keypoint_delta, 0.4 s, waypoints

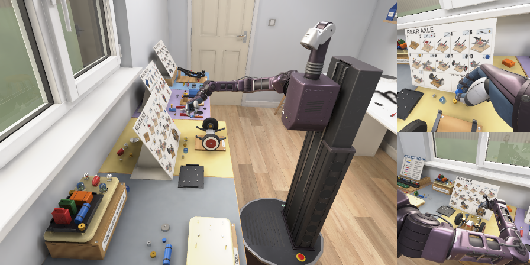R -21 571 1162, 0 69 -72, -99 10 9, 6, tips 12 27 105, 20 47 106, 5 45 106, -9 36 48, -18 35 44. Base. Camera 734, 2 50 86, 100 -3 0

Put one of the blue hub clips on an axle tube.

R526558609488419450505432453t501510497i499494498m500497498r501499501l500499501 B500500500
